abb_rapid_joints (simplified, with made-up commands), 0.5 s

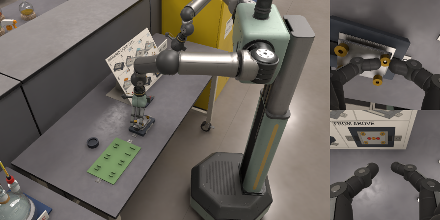R joints 102 75 -120 132 -66 -36 -107, 452 -374 142, 42 -16 -89, -36 -93 0, 17, tips 0 -18 145, 23 103 129, 0 16 146, -23 102 130. L joints 95 7 -128 76 -55 13 -119, 575 62 52, 0 0 -100, -18 -98 0, 9, tips 0 14 128, 23 -87 141, 0 -13 131, -23 -88 140. Torso joints 788. Base. Camera 368 1210 1146, 5 -74 -67, -100 -7 0
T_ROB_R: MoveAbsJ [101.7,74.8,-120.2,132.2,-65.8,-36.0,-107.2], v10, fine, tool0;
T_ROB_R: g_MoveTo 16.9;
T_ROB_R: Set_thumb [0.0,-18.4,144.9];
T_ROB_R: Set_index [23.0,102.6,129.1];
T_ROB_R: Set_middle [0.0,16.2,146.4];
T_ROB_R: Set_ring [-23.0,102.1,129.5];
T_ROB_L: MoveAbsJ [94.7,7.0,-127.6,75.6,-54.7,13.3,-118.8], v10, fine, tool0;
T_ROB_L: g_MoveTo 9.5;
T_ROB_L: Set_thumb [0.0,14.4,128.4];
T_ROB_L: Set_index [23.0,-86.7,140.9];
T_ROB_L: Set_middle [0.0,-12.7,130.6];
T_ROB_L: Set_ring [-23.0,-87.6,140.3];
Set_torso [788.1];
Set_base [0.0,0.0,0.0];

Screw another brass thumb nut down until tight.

T_ROB_R: g_MoveTo 17.0;
T_ROB_R: Set_thumb [0.0,-18.8,144.7];
T_ROB_R: Set_index [23.0,102.5,129.1];
T_ROB_R: Set_middle [0.0,16.0,146.4];
T_ROB_R: Set_ring [-23.0,102.0,129.6];
T_ROB_L: MoveAbsJ [88.6,10.4,-115.4,73.4,-64.6,5.8,-71.7], v100, fine, tool0;
T_ROB_L: g_MoveTo 14.3;
T_ROB_L: Set_thumb [0.0,17.5,128.4];
T_ROB_L: Set_index [23.0,-87.2,140.2];
T_ROB_L: Set_middle [0.0,-15.5,130.9];
T_ROB_L: Set_ring [-23.0,-88.6,139.7];
Set_base [0.1,0.1,0.0];
